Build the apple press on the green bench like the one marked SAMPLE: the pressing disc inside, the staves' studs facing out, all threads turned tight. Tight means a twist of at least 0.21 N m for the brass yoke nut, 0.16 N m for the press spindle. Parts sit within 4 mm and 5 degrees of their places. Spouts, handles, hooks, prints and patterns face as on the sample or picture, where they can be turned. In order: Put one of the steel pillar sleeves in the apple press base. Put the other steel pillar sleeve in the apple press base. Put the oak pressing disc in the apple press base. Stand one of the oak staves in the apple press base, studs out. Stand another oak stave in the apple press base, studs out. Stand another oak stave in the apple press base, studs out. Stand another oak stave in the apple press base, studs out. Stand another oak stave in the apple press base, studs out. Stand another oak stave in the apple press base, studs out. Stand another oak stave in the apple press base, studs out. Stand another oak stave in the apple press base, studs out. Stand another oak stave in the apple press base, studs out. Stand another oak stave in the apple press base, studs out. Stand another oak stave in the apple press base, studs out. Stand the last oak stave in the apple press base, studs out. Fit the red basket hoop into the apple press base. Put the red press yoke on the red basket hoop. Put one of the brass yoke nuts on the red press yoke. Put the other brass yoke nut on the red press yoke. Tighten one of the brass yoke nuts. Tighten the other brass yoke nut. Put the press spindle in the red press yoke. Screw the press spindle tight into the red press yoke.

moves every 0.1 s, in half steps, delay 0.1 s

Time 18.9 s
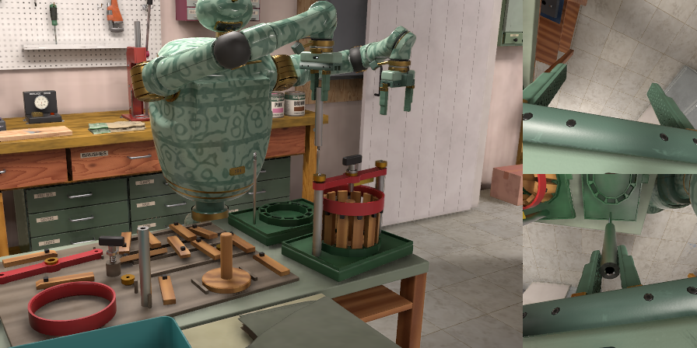C515 R540554647500600499425500566021e481519609 L606570695500600500577500563110e586534763

hold
hold
R499508499
R497522500
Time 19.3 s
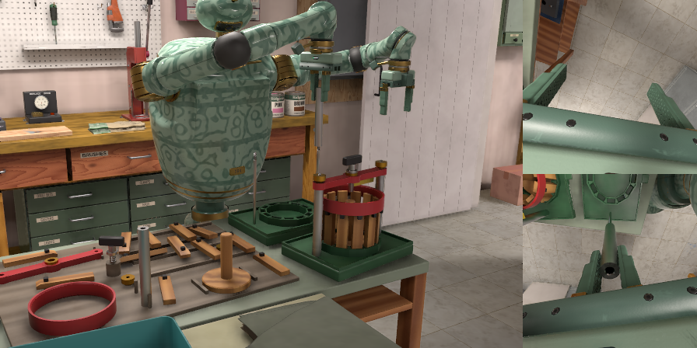C515 R540555647500600499425501566021e481520609 L606570696500600500577500563110e586534763

R497542500
R499560501
R500578500
R499590501
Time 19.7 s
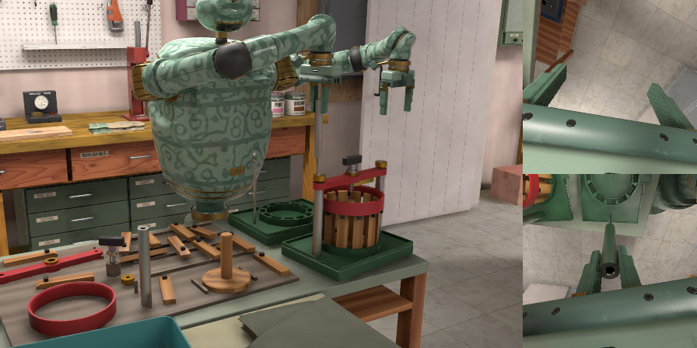C515 R540567647500600499425501566022e482528607 L606570696500600500577500563110e586534763

R497592500
R497592500500498500500e502572490
R496590501e499570493
R496584501
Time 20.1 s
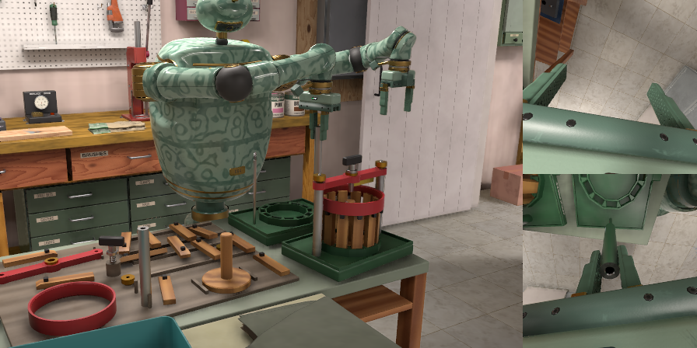C515 R540586647500600499424501565022e482542604 L607570696500600500577500563110e586534763

R494574500
R493560501
R493544501
R493530501
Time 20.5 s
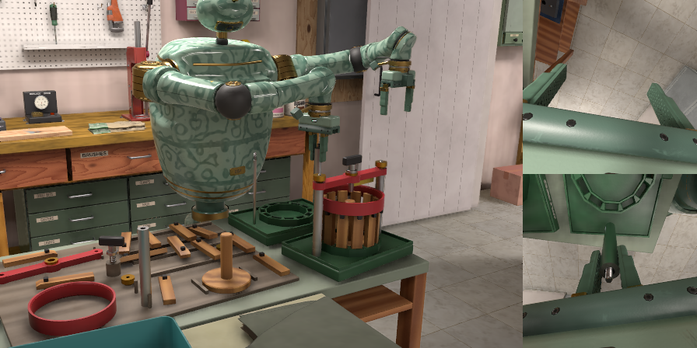C515 R541600646500600499424501565021e482551604 L607570695500600500577500563110e586534763

R493518501
R493510501
R493504501
hold
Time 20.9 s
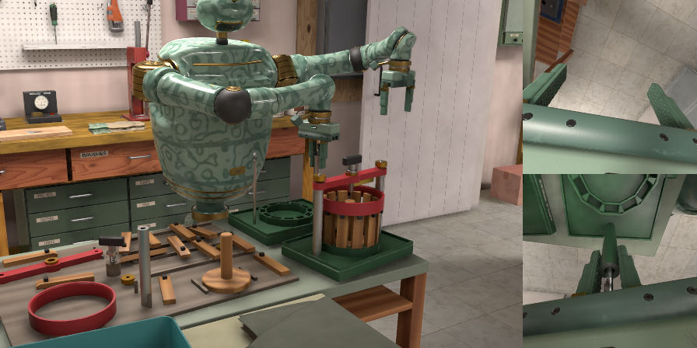C515 R541602646500600499424501565021e482553604 L607570696500600500577500563110e586534763

hold
hold
R493500501500500500515
hold
hold
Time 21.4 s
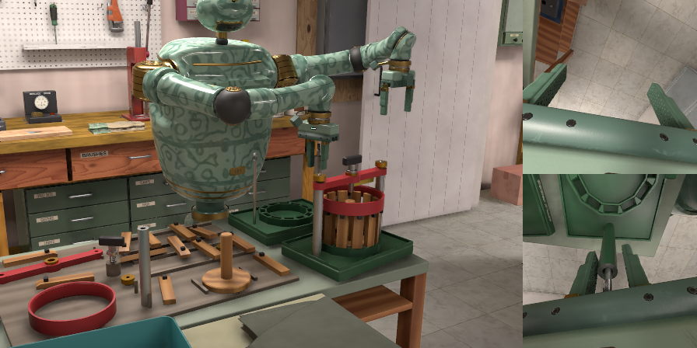C515 R540603647500600499424500565036e481553604 L606570695500600500577500563110e586534763

hold
R501490499
R500476500
R499452501
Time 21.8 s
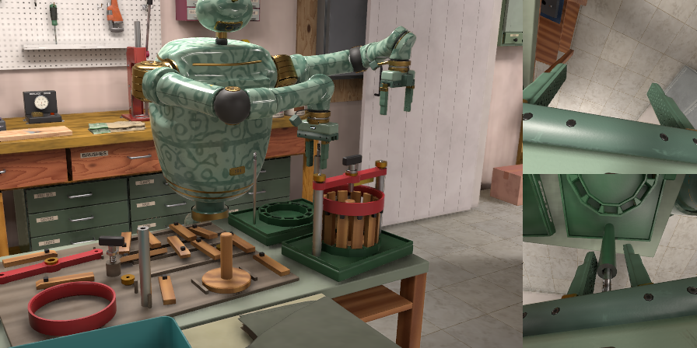C515 R540601646500600499424501565036e481552604 L606570695500600500577500563110e586534763

R499424501
R496408496
R489400486500502500500
R474416467
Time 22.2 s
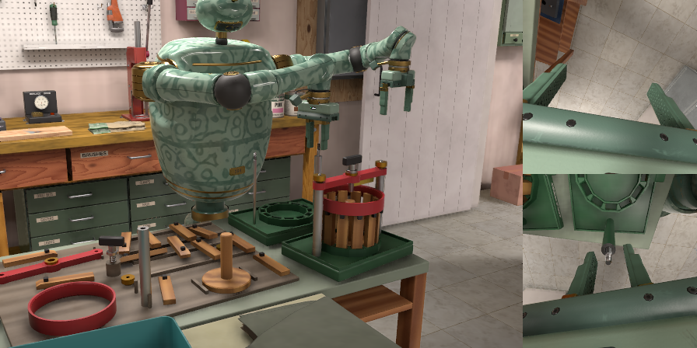C515 R538581645501600499425501566036e481540603 L606570696500600500577500563110e586534763

R458444444
R443474422501502501500
R430496403
R422510395
